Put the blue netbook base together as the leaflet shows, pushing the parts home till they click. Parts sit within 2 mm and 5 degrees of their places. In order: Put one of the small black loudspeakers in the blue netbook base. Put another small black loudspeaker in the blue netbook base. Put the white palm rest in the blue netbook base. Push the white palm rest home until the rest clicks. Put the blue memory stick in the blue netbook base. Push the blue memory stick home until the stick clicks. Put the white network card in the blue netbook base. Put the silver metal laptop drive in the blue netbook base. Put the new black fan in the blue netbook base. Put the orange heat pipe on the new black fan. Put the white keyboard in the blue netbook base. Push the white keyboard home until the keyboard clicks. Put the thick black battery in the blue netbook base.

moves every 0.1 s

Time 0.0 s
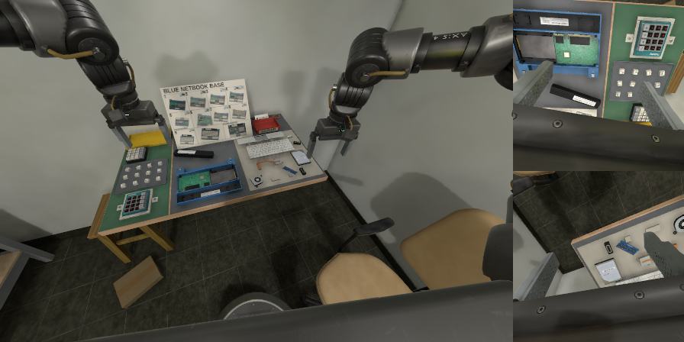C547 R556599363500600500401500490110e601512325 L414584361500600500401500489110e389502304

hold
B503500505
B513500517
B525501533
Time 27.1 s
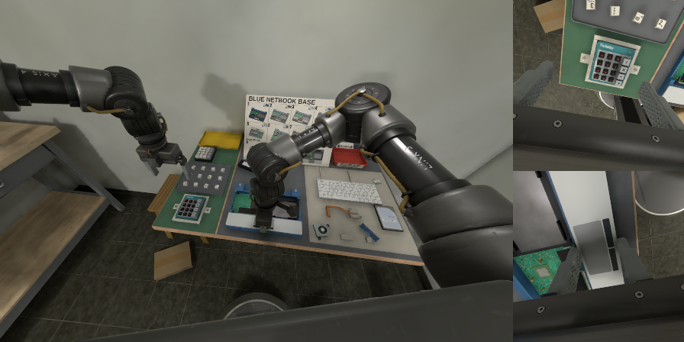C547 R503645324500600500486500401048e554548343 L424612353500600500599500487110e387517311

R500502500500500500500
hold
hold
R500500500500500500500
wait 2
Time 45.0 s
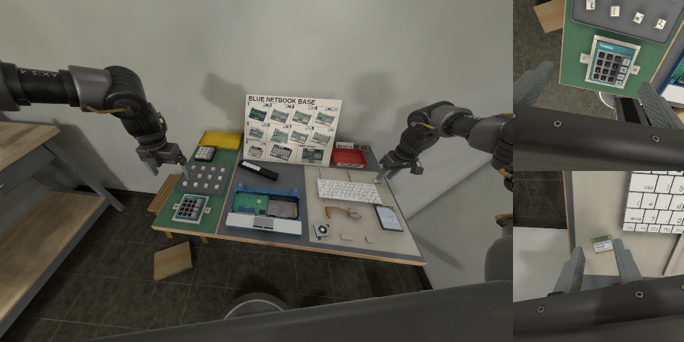C548 R633641373500600500401500486037e627549316 L424612353500600500599500487110e386517311

hold
hold
hold
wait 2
R499501500
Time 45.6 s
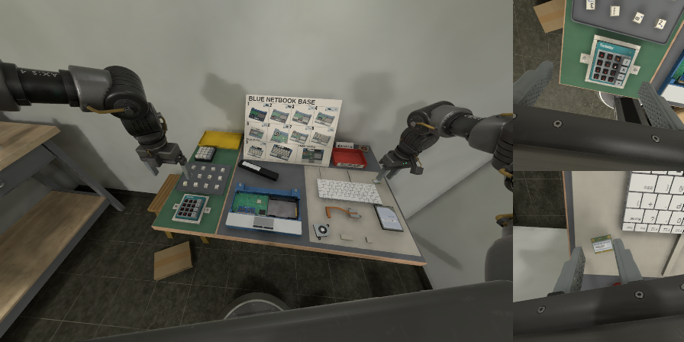C548 R633641373500600500401500485037e627549316 L424612353500600500599500487110e387517311

hold
R500500500
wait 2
R499509500
R498517500500499501500
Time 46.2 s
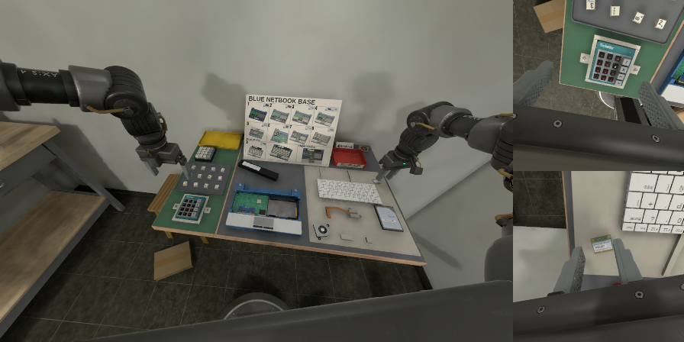C547 R633642373500600500401500485037e627550316 L424612353500600500599500487110e387517311

R499520500
R500516501
R500509501
hold
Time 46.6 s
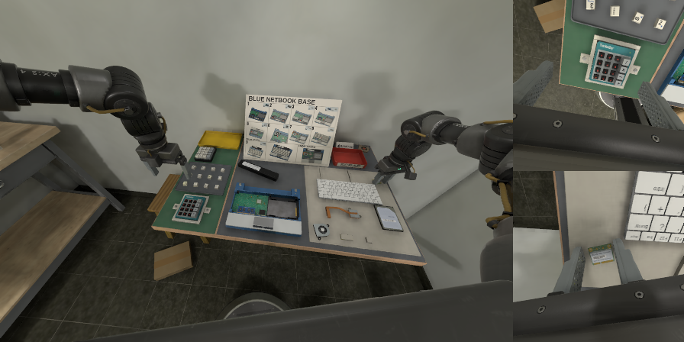C548 R633649373499600500401499484037e625554317 L424612353500600500599500487110e386517311

hold
hold
hold
R500500500500500500463
hold
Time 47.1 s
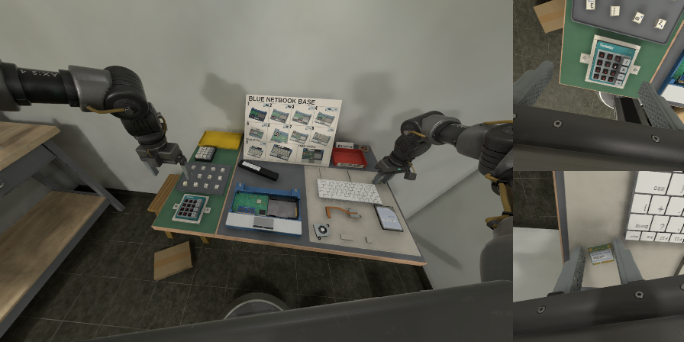C547 R633649373500600500401500484037e625554317 L424612353500600500599500487110e386517311

hold
R500500499
hold
hold
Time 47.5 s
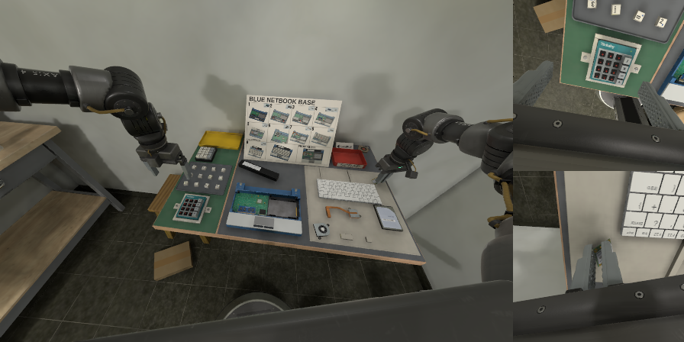C547 R633647374499600501401499484010e626553318 L424612354500600500599500487110e387517312

hold
hold
R501505499
R501493499
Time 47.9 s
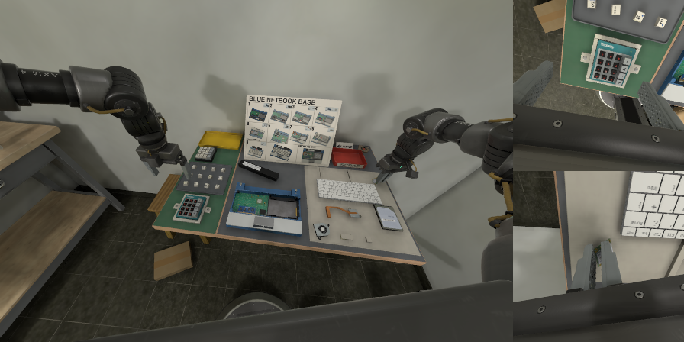C547 R633646374499600501401499484009e626553318 L424612354500600500599500487110e387517312

R497483498499496498500
R488480496500490498500e507480493
R468482492500479499500
R463488489500477499500
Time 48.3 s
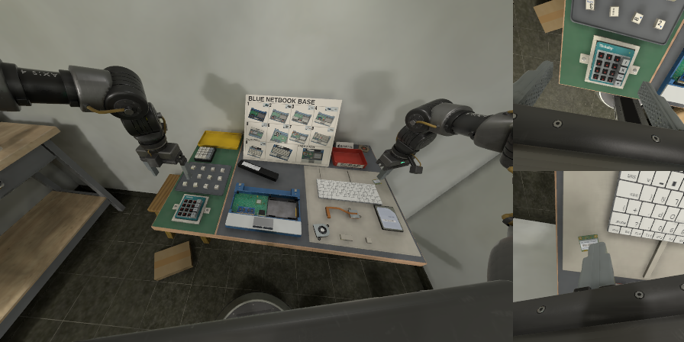C548 R626639371500600500405500470000e628546314 L424612353500600500599500487110e386517311

R476495493500486500500
hold
hold
hold
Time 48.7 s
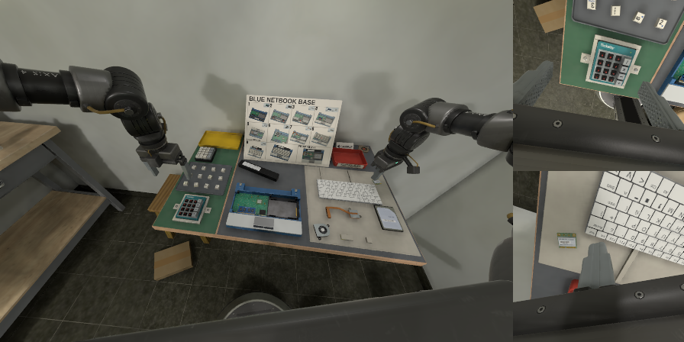C548 R620638370500600500409500458000e629545314 L424612353500600500599500487110e387517311

hold
hold
R507499501500505500537
R517501504500511500500
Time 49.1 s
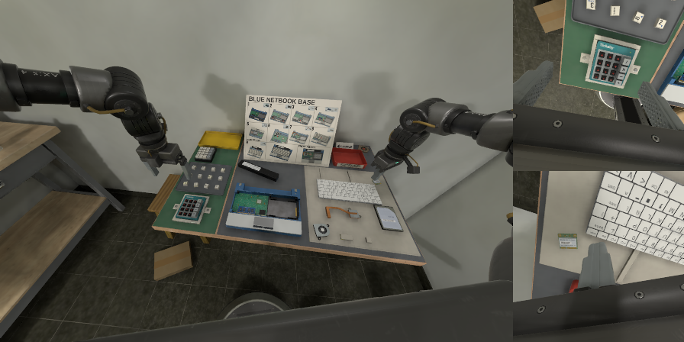C547 R621638370500600500408500460000e629545314 L424612353500600500599500487110e387517311

R527503506500517500500
R530505507500520499500
R522507505500514499500
R510509503
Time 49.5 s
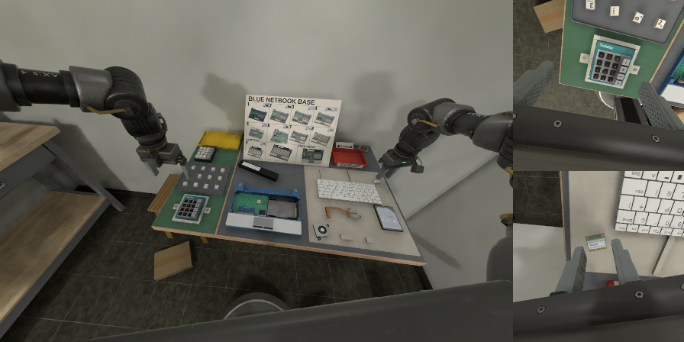C547 R631639372500600500402500481034e627548315 L424612353500600500599500487110e386517311

R503507501
hold
hold
hold
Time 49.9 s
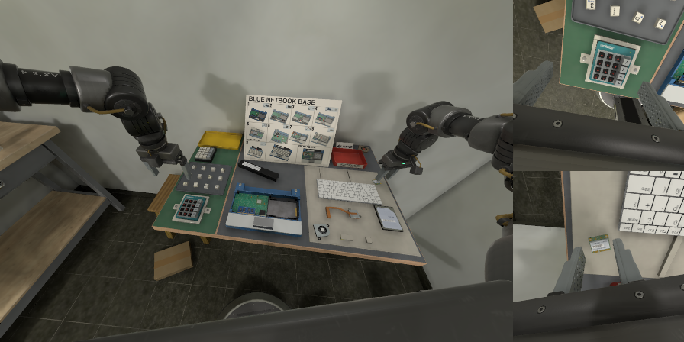C548 R632641373500600500401500483037e627549316 L424612353500600500599500487110e387517311

hold
R501509500500501500500
R501518500
R501521500
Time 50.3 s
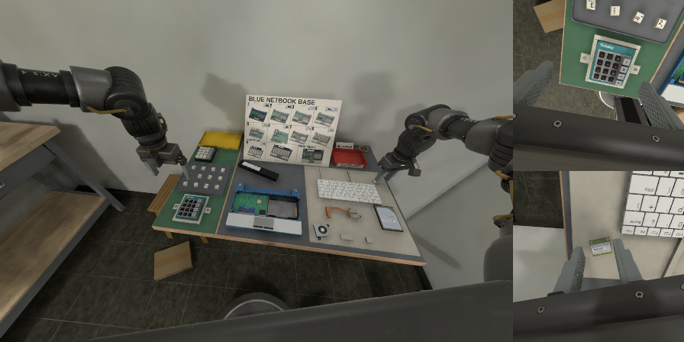C547 R633645373500600500401500484037e627551316 L424612353500600500599500487110e387517311

R500517500
R499509500
hold
hold
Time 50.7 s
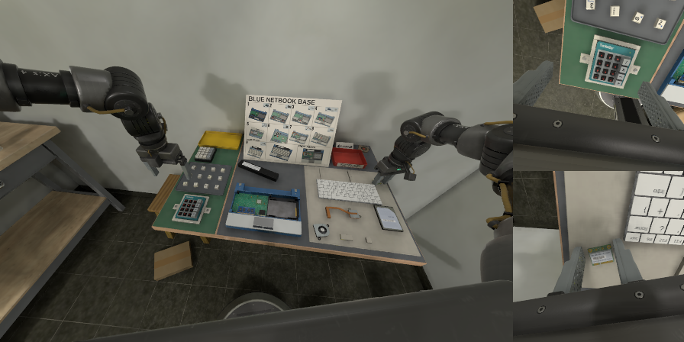C548 R632649373500600500401500484037e626554317 L424612353500600500599500487110e386517311

R500500500
hold
R500500500500500500463
hold
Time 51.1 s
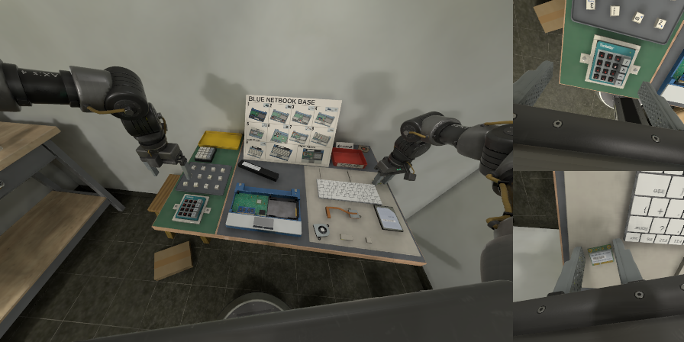C547 R633650373500600500401500484037e626554317 L424612353500600500599500487110e386517311

hold
hold
hold
hold
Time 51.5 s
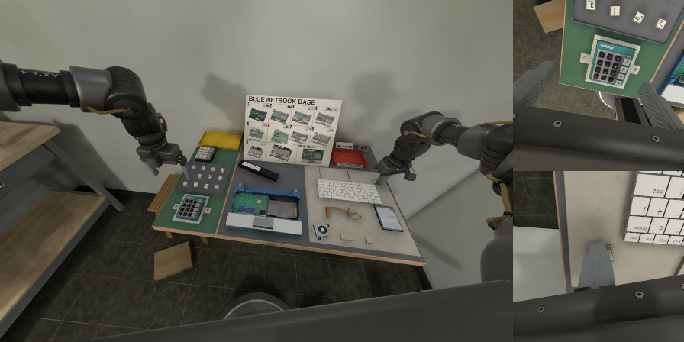C547 R633649373500600500401500484000e626554317 L424612353500600500599500487110e387517311

R500494500
R500482500
R494472499500496500500
R483471495500490500500e506478493
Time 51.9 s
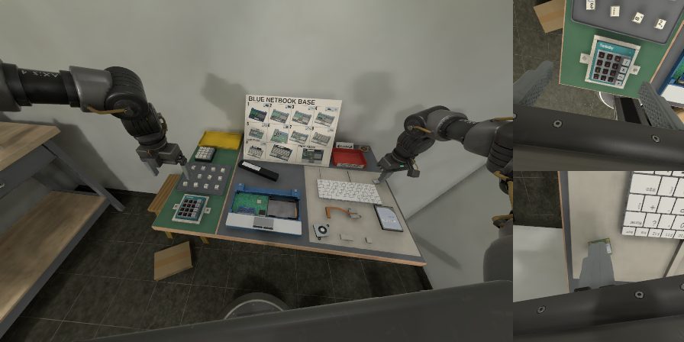C548 R632643373500600500402500482000e627550316 L424612353500600500599500487110e386517311

R466478490500479500500
R449489486500468500500
R438497484500461500500
R433500483499458500500
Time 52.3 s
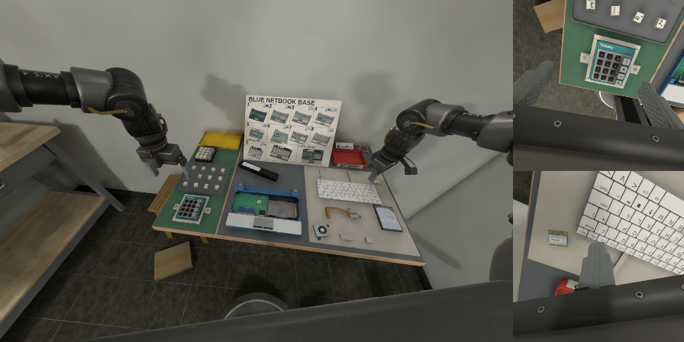C547 R613638368501600501417501445000e629545314 L424613353500600500599500487110e386518311

R433500483499459500500e487492512
R433500483499459501500e482491516
R434500482499459501500e478494519
R433500482500458501500e474494521
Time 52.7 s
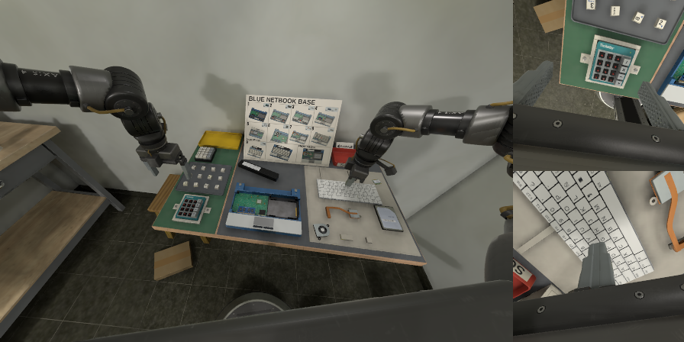C548 R590637362500600500454500411000e622542320 L424612353500600500599500487110e387517311

R434500482500458500500e468495524
R434500483500458500500e461494526
R432500483500458500500
R434500483499459500500
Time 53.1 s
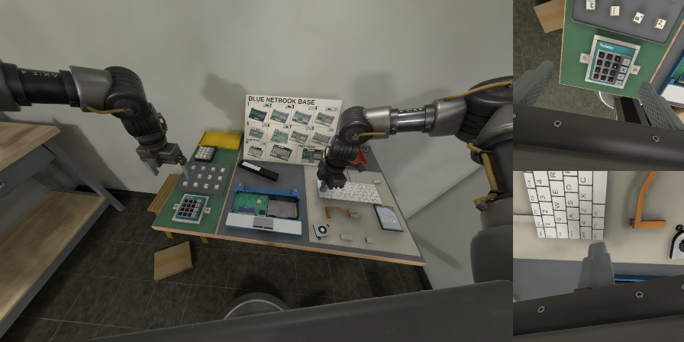C547 R559638354500600501521501402000e607539330 L424612353500600500599500487110e386517311

R434499482499460500500
R433500482500459501500e445495521
R434500482500459501500
R434500483500459500500
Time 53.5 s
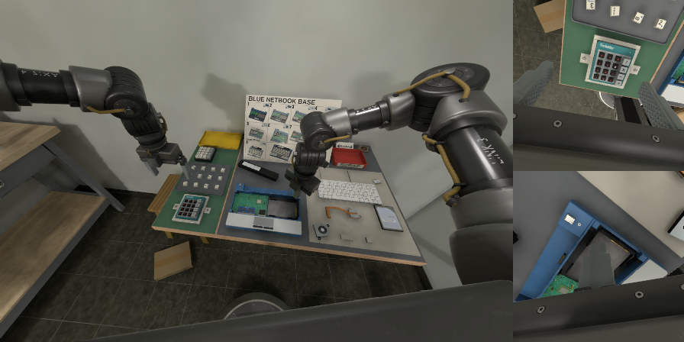C547 R532637347500600500571500430000e584538339 L424612353500600500599500487110e386517311

R436500483500459500500
R441500484500460500500
R451504487500467501500
R466510491500479501500
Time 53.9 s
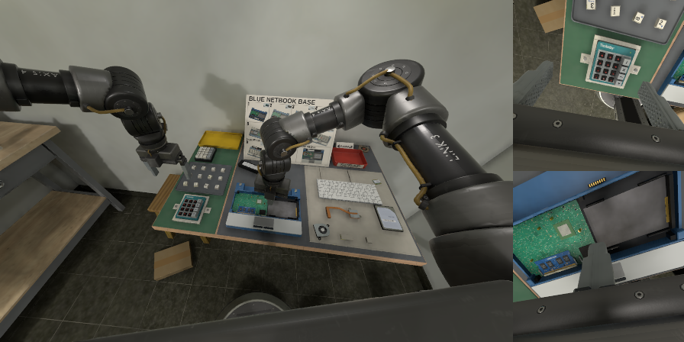C547 R508638341500600500597500477000e561538342 L424612353500600500599500487110e387517311

R481516495500490501500e477510500
R492520498
R499516499500500500500
R500508500
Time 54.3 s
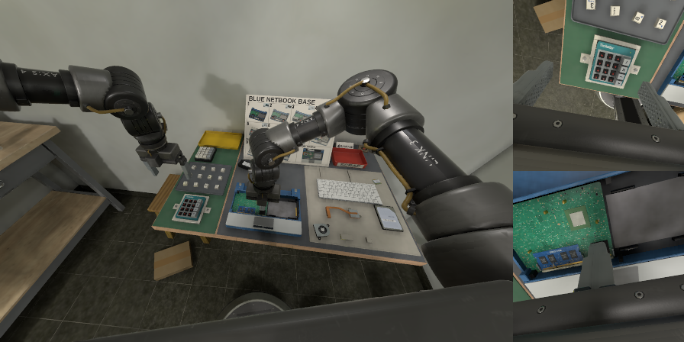C548 R503645339500600500599500486000e554543342 L424612353500600500599500487110e387517311

R500502500
hold
hold
hold
hold
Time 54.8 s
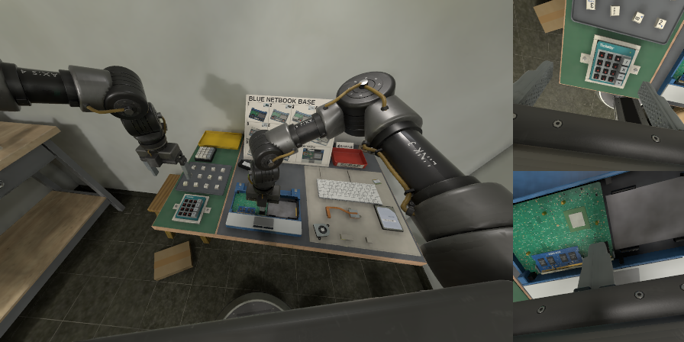C548 R503646339500600500599500486000e554543342 L424612353500600500599500487110e387517311

hold
R501499500
hold
hold
hold
